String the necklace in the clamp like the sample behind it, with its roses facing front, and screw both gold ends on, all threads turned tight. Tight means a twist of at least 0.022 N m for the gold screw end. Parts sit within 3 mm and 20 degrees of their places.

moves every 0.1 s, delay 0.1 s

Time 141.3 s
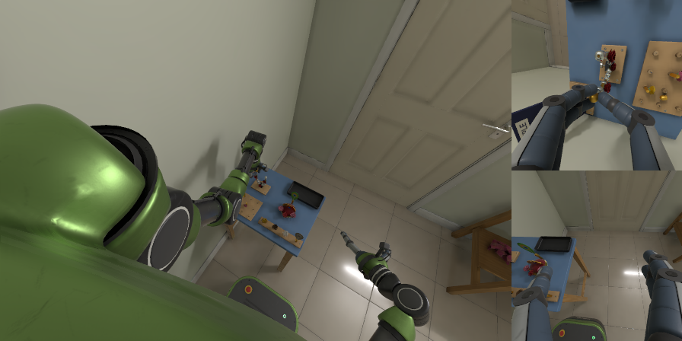C556 R595689296532564570591500459126t500425646i512574647m488574647e528654192 L498719396520595524439531427001t500510645i512493647m488491647e471647314 E532556

L497499504500574501500
L498500504500574501500
L499500504500574501500
L500500504500574500500
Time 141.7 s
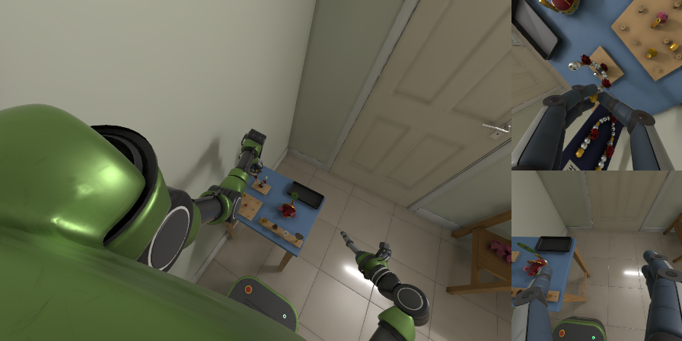C556 R595689296532564570591500459126t500425646i512574647m488574647e529654192 L497719397531595501405531496001t500510645i512493647m488491647e471646315 E532556

L501500504500574500500
L502500504501574500500
L503500503501574500500
L504500502501570500500
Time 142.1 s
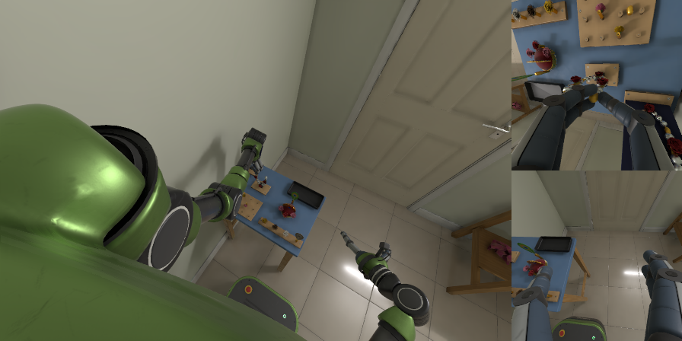C556 R595689296532564570591500459126t500425646i512574647m488574647e529654192 L498719398522595477434532568001t500510645i512492647m488491647e471645317 E532556

L504500501501564500500
L503500500501554500500
L503500500501543500500
L502499499501530500500
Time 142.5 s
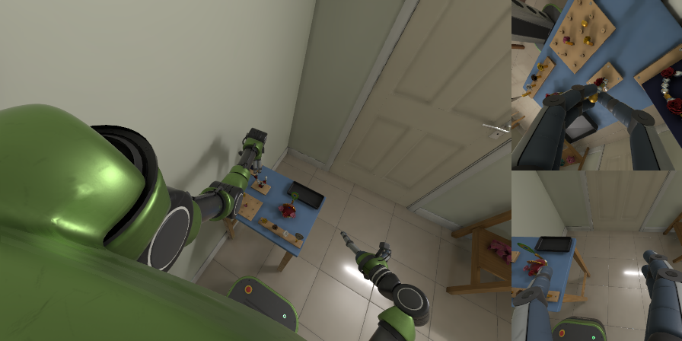C556 R595689296532564570591500459126t500425646i512574647m488574647e528654192 L498719398502595469493531595001t500510645i512492647m488491647e472644318 E532556

hold
L500500499
hold
L500500499500501500500
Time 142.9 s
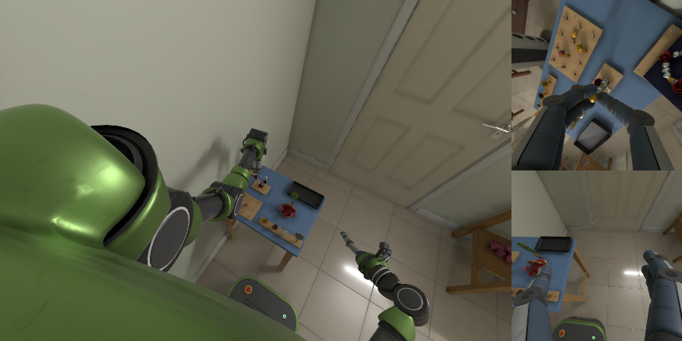C556 R595689296532564570591500459126t500425646i512574647m488574647e528654192 L498719398496595470512531594001t500509645i512492647m488491647e472644318 E532556

hold
hold
Li500505498
Lt500499499i500501499m500501499
Lt500504500i500496499m500496499
